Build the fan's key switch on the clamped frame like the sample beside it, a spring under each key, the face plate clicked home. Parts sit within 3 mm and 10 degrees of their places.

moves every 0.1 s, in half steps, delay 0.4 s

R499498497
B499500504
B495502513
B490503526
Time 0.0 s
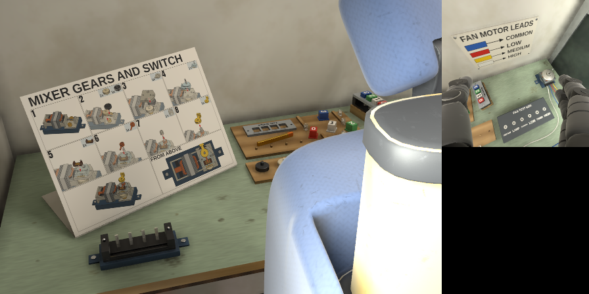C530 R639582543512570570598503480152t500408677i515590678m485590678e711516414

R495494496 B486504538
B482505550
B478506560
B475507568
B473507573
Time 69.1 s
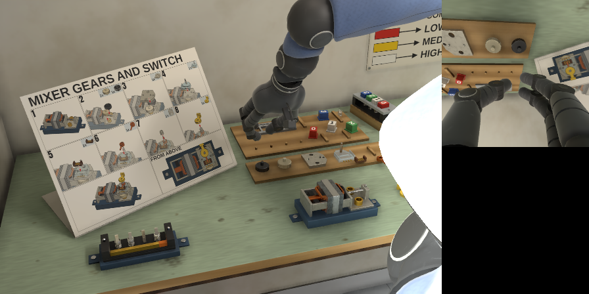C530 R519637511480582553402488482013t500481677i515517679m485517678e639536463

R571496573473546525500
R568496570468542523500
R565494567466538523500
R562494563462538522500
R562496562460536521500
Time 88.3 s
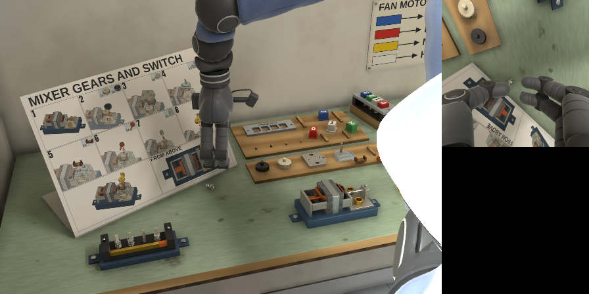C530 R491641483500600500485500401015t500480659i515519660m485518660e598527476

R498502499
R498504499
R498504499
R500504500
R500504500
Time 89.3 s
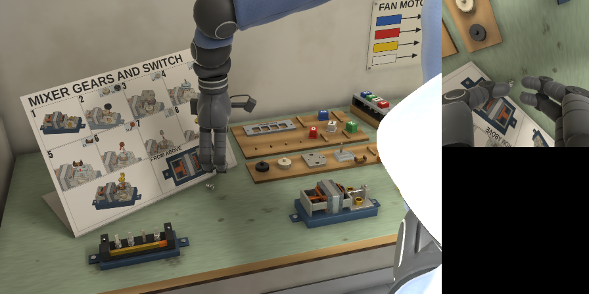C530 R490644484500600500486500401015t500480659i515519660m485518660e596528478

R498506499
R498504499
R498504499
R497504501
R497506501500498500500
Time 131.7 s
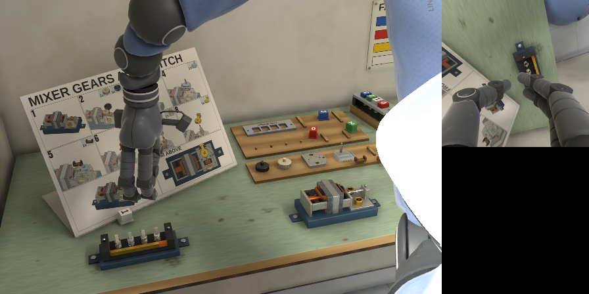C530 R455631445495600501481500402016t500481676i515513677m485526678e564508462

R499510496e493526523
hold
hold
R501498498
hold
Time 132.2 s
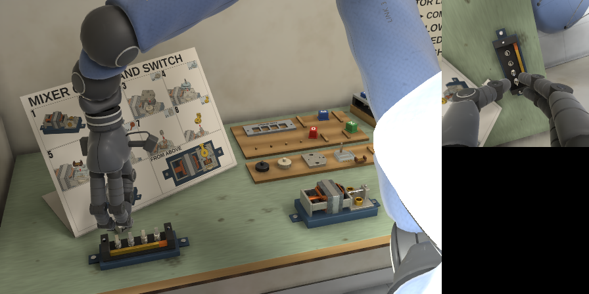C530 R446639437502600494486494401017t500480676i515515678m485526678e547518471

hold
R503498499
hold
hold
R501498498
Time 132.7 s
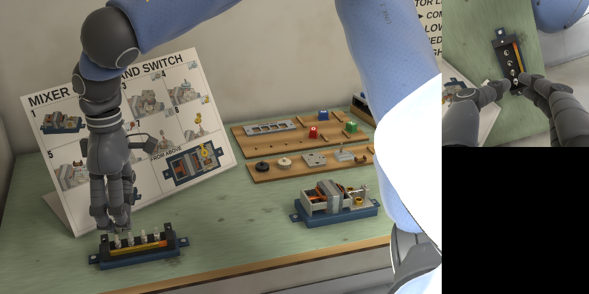C530 R446639437501600494486494401017t500480676i515515678m485526678e547519472

hold
Rt500490501i500496500
hold
Rt500492500
hold
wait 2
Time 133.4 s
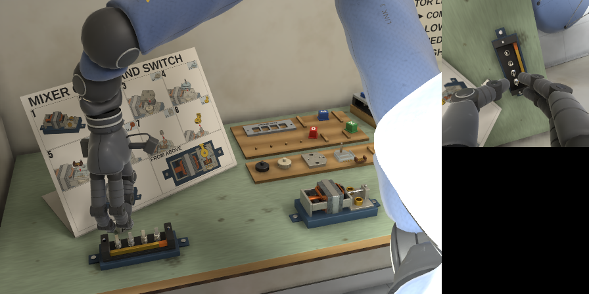C530 R446639437501600494486494401021t500475677i515513678m485526678e547519472

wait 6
R501496496
hold
hold
hold
R497498516502508501500e496522520
R491498537504516499500e494536534
R487504555504526499500e493534529
R485508560506532500500e492522518
R488520551506532500500
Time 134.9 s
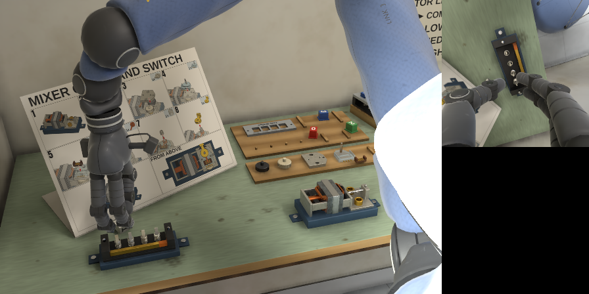C530 R446639437501600494486494401025t500470676i515511678m485526678e547519472

R491532537506528502500
R496538520506522502500
R500532508504516501500
R500516500
hold
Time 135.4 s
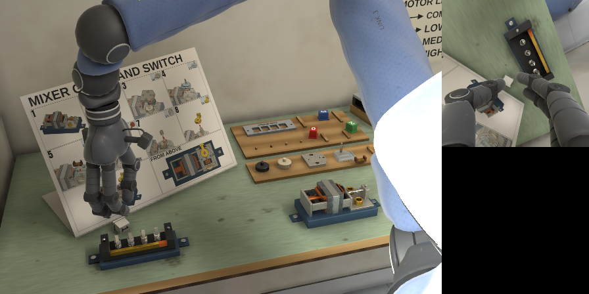C530 R442643451501600498461498408025t500470676i515511678m485526678e545527479

hold
hold
R503508499502502501500
R503518499503502499500
R503522497
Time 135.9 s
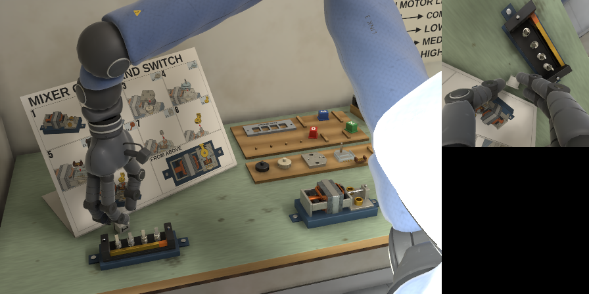C530 R441649453500600500452500412025t500470676i515511678m485526678e543529480

R501520496
R501516498
R501514498
R501510498
R503506499
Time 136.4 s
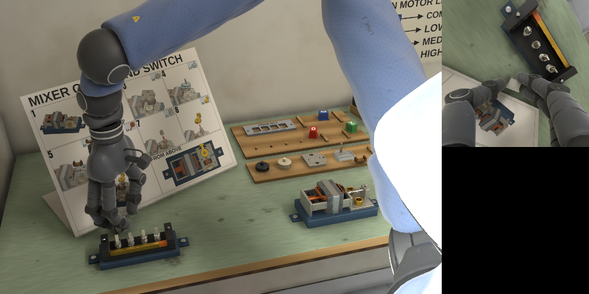C530 R442653453501600501452501413025t500470676i515511678m485526678e541530481

hold
hold
hold
Rt500510500m500493501
hold
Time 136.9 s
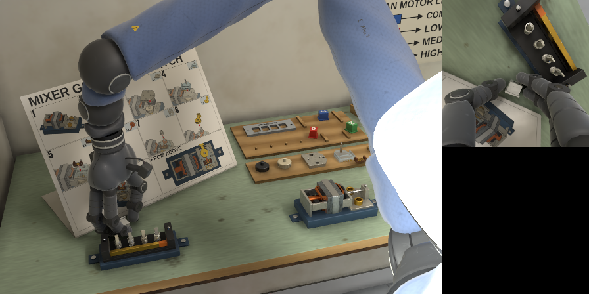C530 R442656453500600501452501413025t500470676i515511678m485526678e540532481

Rm500492500
Rm500493499
Rt500503500m500490498
Rt500504500m500489497
Rt500506499m500488496
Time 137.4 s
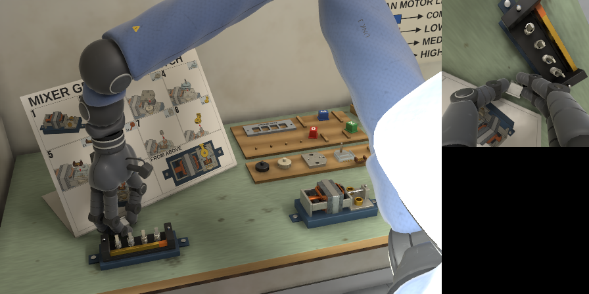C530 R442656453500600501452501413015t500478677i515511678m485521679e540532481

Rt500508498m500486495
Rt500509497
Rt500510496
hold
hold
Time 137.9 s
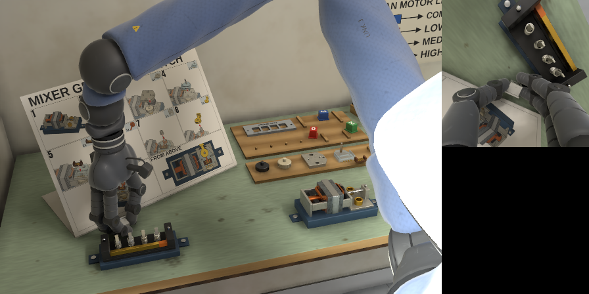C530 R442656453500600501452501412013t500478678i515511678m485517679e540532481

R501492496
R501486496
R501480498
R501476498
R501468498
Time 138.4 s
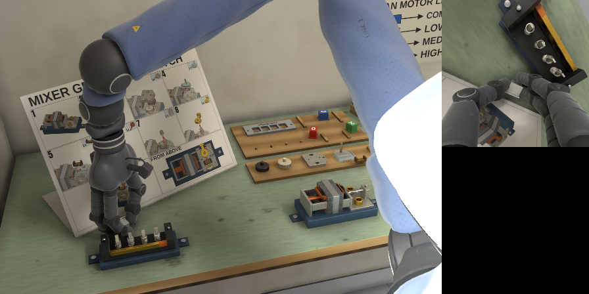C530 R442656453500600501452501413012t500479677i515511678m485518679e540532481

R501462498
R503454499
R504450499499502502500
R514456502494510505500
R525466508487520508500
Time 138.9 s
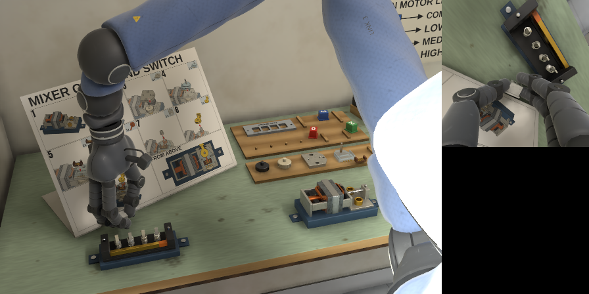C530 R442649453500600501452501413012t500479677i515511678m485518679e543529479

R534478513481526513500
R538484514476530516500e604584568
R540488513474532515500e604600568
R538492512473534512500
R538496512472534510500
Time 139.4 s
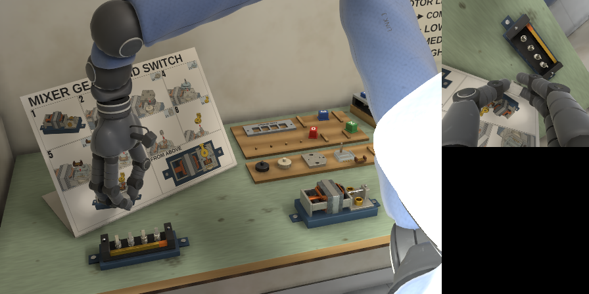C530 R445640455495600494443493418012t500479677i515511678m485518679e552529482

R536498511472532510500
R536498511472530510500
R534498511470528507500
R534500511469528505500
R531502510470526503500
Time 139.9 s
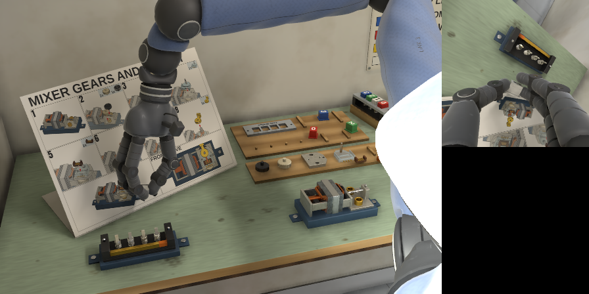C530 R455639458478594474424467443012t500479677i515511678m485518679e580554498

R531502510470524503500
R529502509470522501500
R529504507470522501500
R531504508468522501500e523658495
R532508510466522500500e531644482
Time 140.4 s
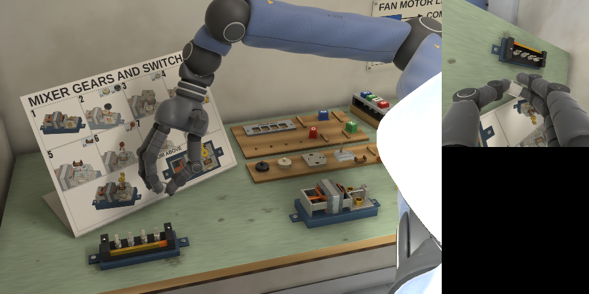C530 R463639461464583457416451476012t500479677i515511678m485518679e600590507

R536510511463524499500e542628473
R536512511461522498500e551612466
R534514511461520498500e556588463
R503498499500500500500
hold
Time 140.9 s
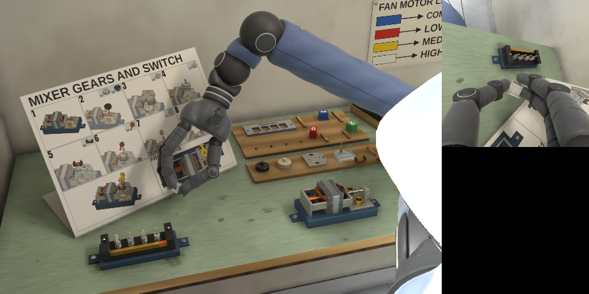C530 R470640464452567443416447510012t500479677i515511678m485518679e607630507

R503498499
hold
R502498501
R499496497
R494492494
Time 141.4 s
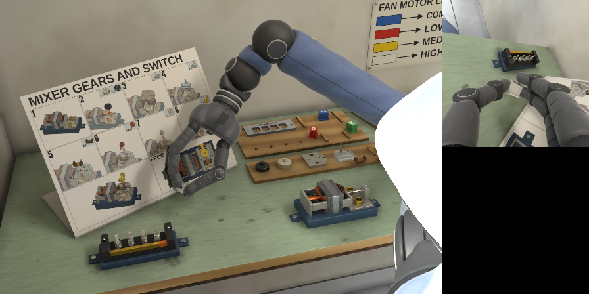C530 R473641464449562441416449518012t500479677i515511678m485518679e611641504

R490488493
R488488492
R492492493
hold
hold
hold
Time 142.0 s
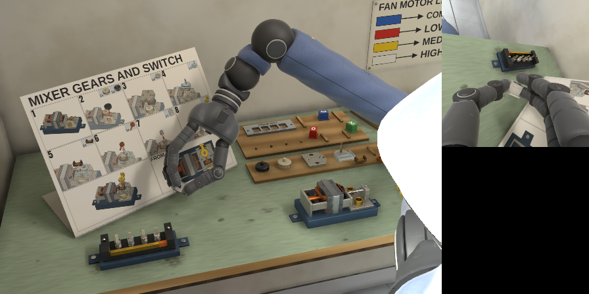C530 R472640464449562440416449518012t500479677i515511678m485518679e611639504

hold
hold
Re509492499
hold
Re513486498
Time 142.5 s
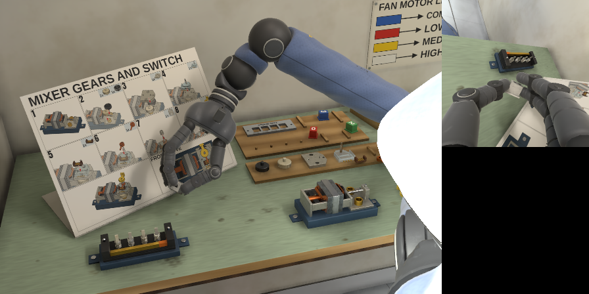C530 R470639463449562440416449518012t500479677i515511678m485518679e610637505

hold
Re511490497
hold
Re511490497
hold
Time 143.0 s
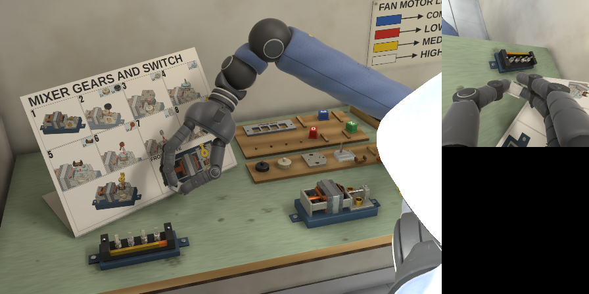C530 R470639463449562440416449518012t500479677i515511678m485518679e612635505

Re509490499
hold
Re509490499
hold
hold
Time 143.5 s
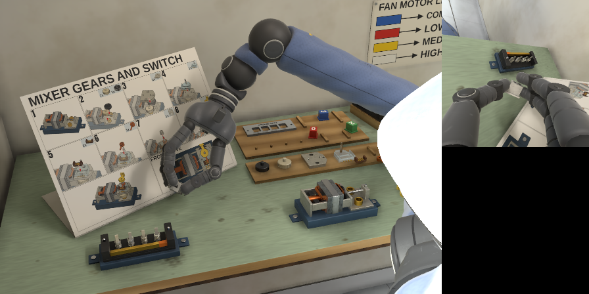C530 R470639463449562440416449518012t500479677i515511678m485518679e614631504

Re507498498
hold
hold
hold
R501498498506496500500
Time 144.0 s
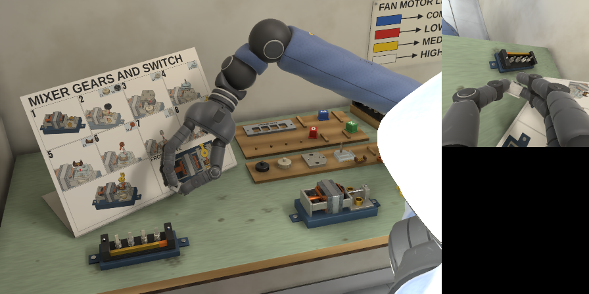C530 R470639463449562440416449518012t500479677i515511678m485518679e615629504

R499498497511492499500
R499498497515492500500
R498500499515492500500
R493498496517490499500
R486494491517488499500
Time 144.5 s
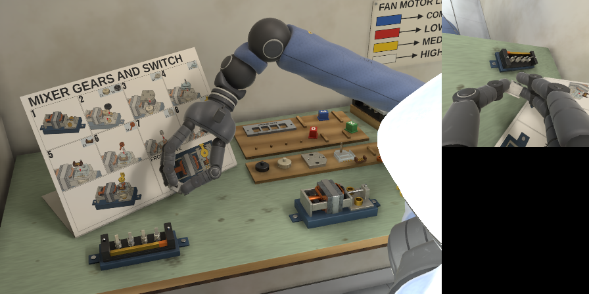C530 R470639463450564441416448515012t500479677i515511678m485518679e615627504

R484492491519488500500
R484492491519488500500
R484492491519488500500
R484494491520488498500
R484494491520486498500
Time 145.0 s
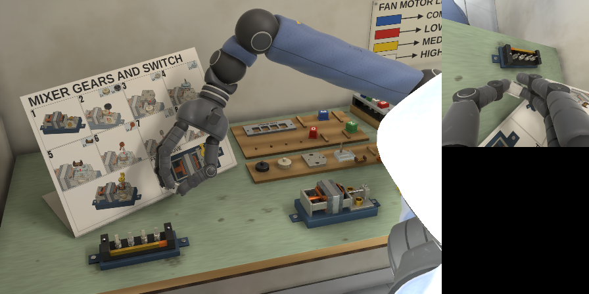C530 R468640463456572447415447500012t500479677i515511678m485518679e609619507

R484494491517486499500
R484494491517486499500
R484494491518486497500
R484494491518486497500
R484496491518486497500
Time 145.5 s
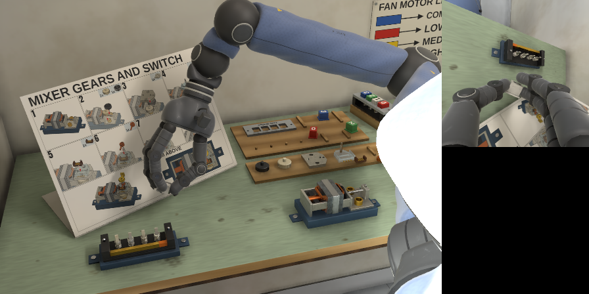C530 R464639461462581455416450480012t500479677i515511678m485518679e599607509

R484496491518486497500e467450498
R482496490516486497500e470442495
R483494488516486497500e471438491
R490494493516486497500e476440488
R512490510514498494500e502452488
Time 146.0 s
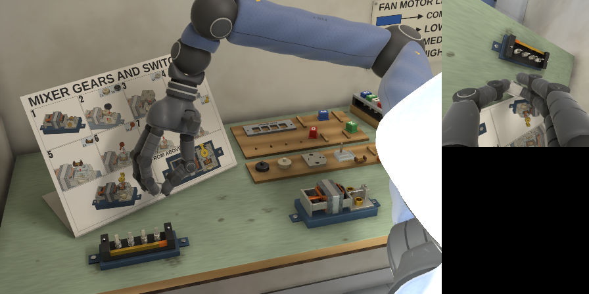C530 R459639460471589465419457460012t500479677i515511678m485518679e587591509

R536488526511510493500e526472489
R545490529509516492500e532492493
R540490525509516492500
R533492521509514492500e519490493
R534492519509514492500e523474488
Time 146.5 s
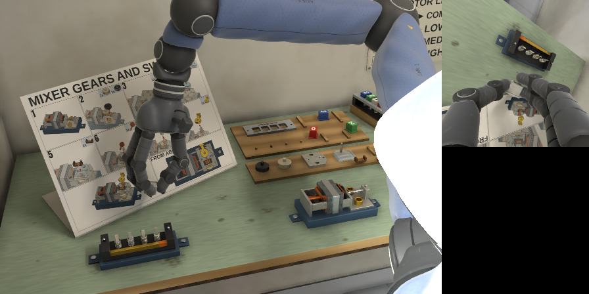C530 R460638462476594475419467452012t500479677i515511678m485518679e585576506

R536490520509514492500e528464484
R538488525511516493500e531462480
R540490527511516493500e534460477
R542490526511516493500e534462477
R542488526510516495500e534466477
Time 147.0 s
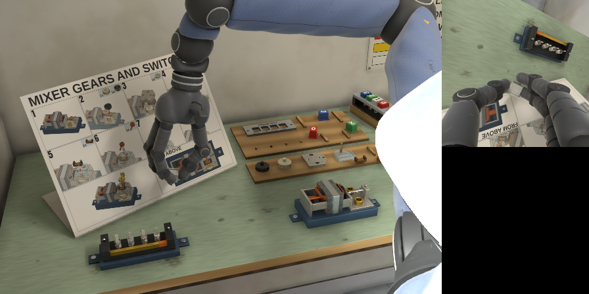C530 R469636468479596484412474460012t500479677i515511678m485518679e590573504

R530492518508510496500e526478485
hold
hold
R499496497
hold
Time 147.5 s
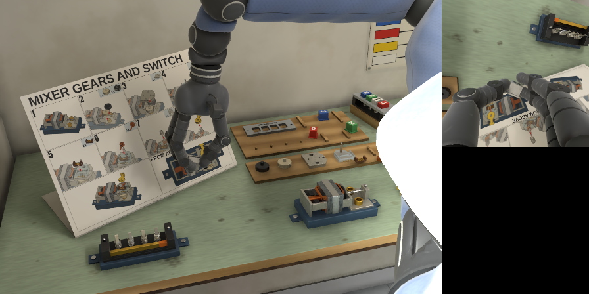C530 R479635476482598494406482472012t500479677i515511678m485518679e599563499

hold
hold
Re507484490
Re514462477
Re515454473
R501496498e513454473
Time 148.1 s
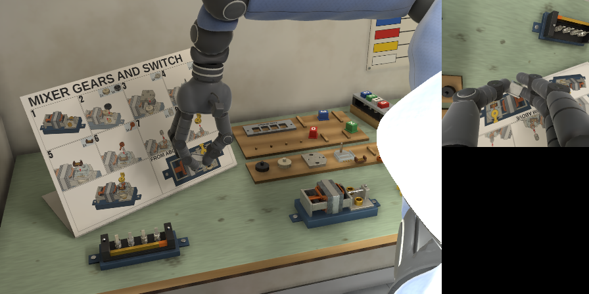C530 R480634476483598495406483472012t500479677i515511678m485518679e600561497

Re511454470
Re510454468
Re508452467
Re507450464
Re504454468
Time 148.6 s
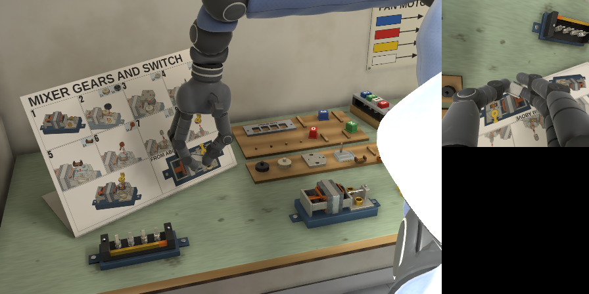C530 R480634476483599495406483472012t500479677i515511678m485518679e602550491

hold
hold
hold
hold
hold
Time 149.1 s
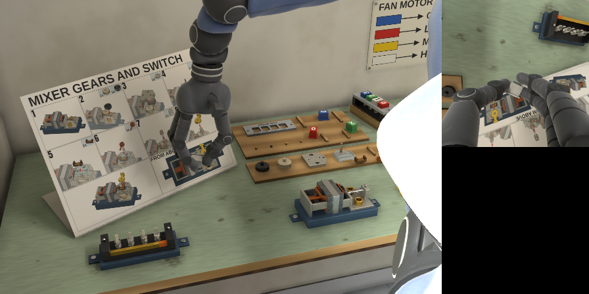C530 R480634476484599495406483472012t500479677i515511678m485518679e603534481

R502498494495504503500
R501500490490506505500
R502504488485508508500
R502506486482510511500
R505506485477514514500e552592535
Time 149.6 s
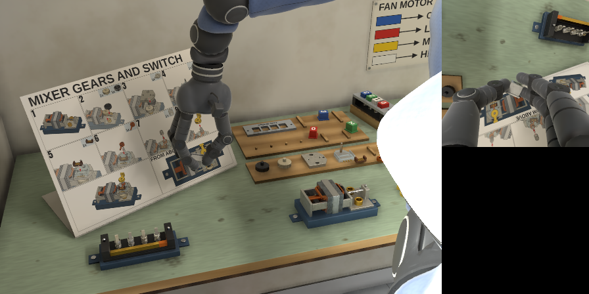C530 R480635476483598495406483472012t500479677i515511678m485518679e604534481

R503508484472516514500e554600534
R503510484469516513500e555580519
R501512484467514513500e554550500
R502512486467514513500e556528488
R502514488467514513500e553524485
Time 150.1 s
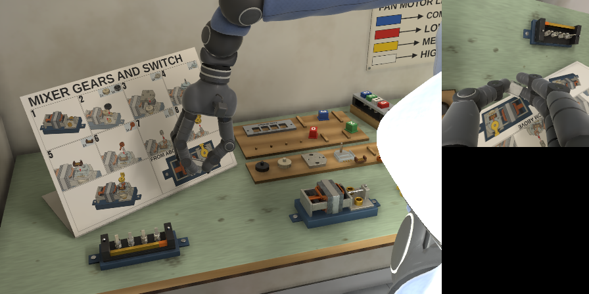C530 R480636473473594480406470486012t500479677i515511678m485518679e616555489

R503516490467514513500e550542493
R504520493465514512500e548562500
R504520495463514511500e541564502
R504520495463514509500
R503520497465512510500
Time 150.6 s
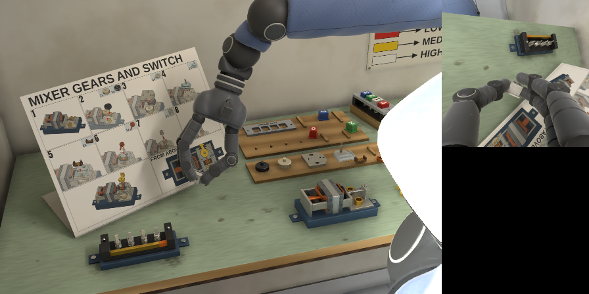C530 R480640469459581458409459510012t500479677i515511678m485518679e629565488

R503520497466510508500
R503520499467508506500
R503520499468506507500
R503518499475506507500
R503514499480506504500
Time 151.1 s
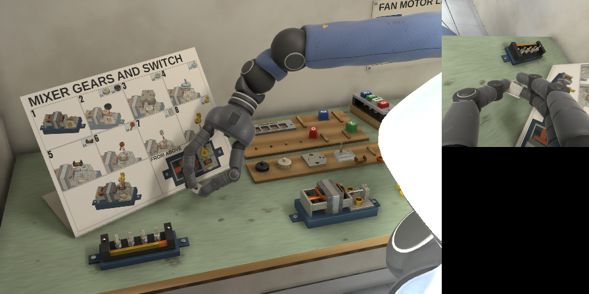C530 R480646468446559440416458534012t500479677i515511678m485518679e638579488

R501510498484504503500
R501508498489502503500
hold
R501498498498500499500
hold
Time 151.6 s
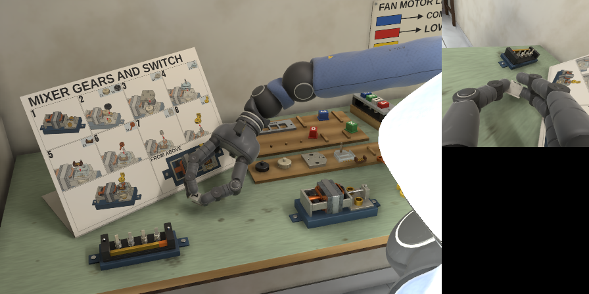C530 R480650467441541431420465548012t500479677i515511678m485518679e641586488

hold
R503504497
R503512497
R501512498
R501508498
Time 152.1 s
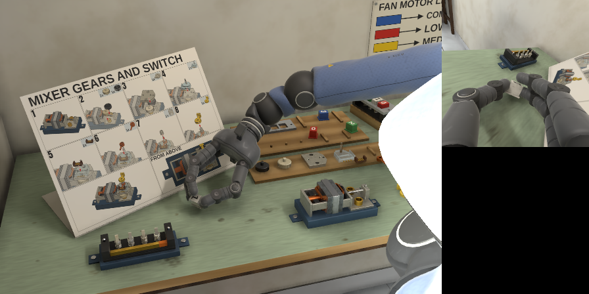C530 R480651467440538429420467550012t500479677i515511678m485518679e641587489

R501504498
R501502498
R501500498
hold
hold
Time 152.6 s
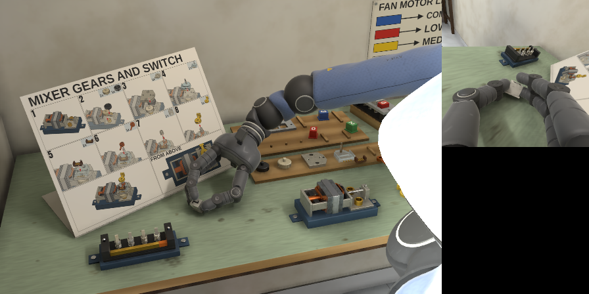C530 R480654467440538429420467550012t500479677i515511678m485518679e640588489

Rt500501500m500497499
Rt500501500m500499500
Rt500499500i500501500m500501500
Rt500498500i500503500m500501500
Rt500497499i500504500m500502499
Rt500496499i500505500m500504499
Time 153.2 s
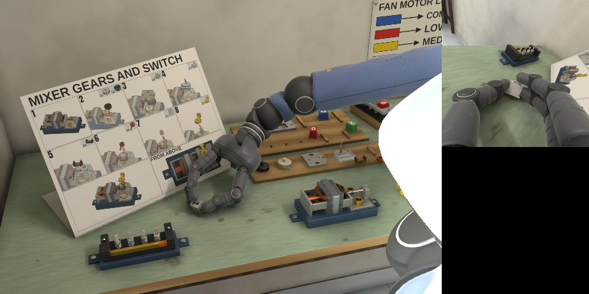C530 R480655467440538429420467550014t500478677i515511678m485519680e640588489

Rt500490499i500516500m500511499
Rt500493500m500509499
Rt500497500m500505499
hold
hold
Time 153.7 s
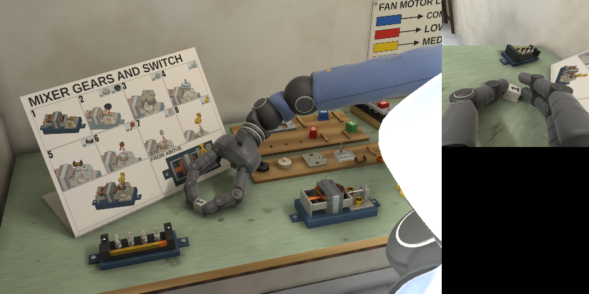C530 R480655467440538429420467550022t500475677i515515678m485522679e640588489

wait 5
R501494498
hold
hold
hold
R501492498
R503484499
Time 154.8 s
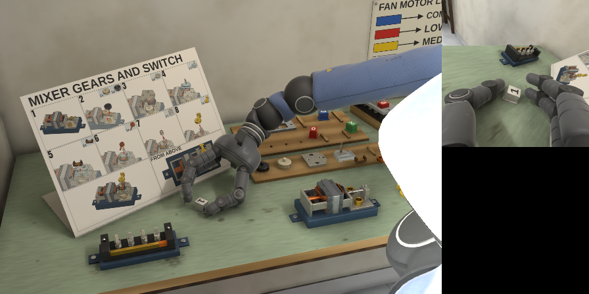C530 R480655467440538429420467550036t500470677i515529678m485529678e640588489

R504474499
R504468501
R504464501
R504462501
R503470499508500494500
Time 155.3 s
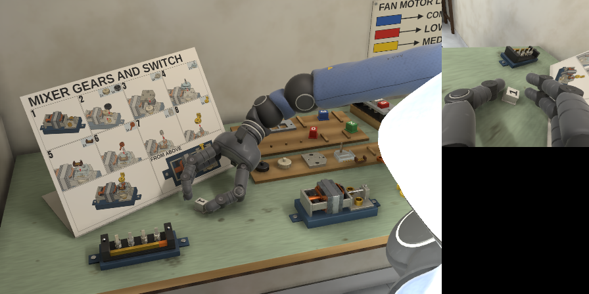C530 R481652468440538429420467550036t500470677i515529678m485529678e641587489

R499484496514500488500
R494490494522498482500
R494490492526498477500
R494490492531500474500
R495492490534500473500e452480520
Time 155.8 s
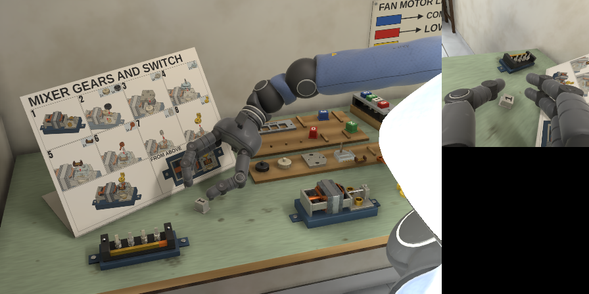C530 R481645468441542431419467549036t500470677i515529678m485529678e642585487

R495494490532500472500e447492527
R496498492529500475500e445494527
R497498495526498479500
R498498493522498482500
R498498493517500485500
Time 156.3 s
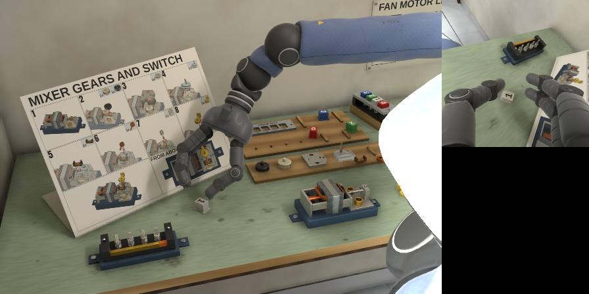C530 R480645467454570445413474541036t500470677i515529678m485529678e634578490

R500498494517500485500
R499500496517500485500
R497500495517500485500
R497498495517500486500
R499498496519498485500e455410475
